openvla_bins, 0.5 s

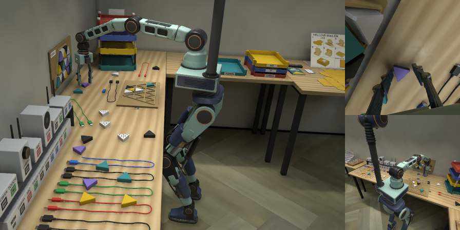R -556 -215 2132, -7 90 43, 68 -27 68, 64. Base. Camera 788, 7 -90 -43

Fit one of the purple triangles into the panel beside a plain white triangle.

128 129 128 128 128 128 79 128 128 128
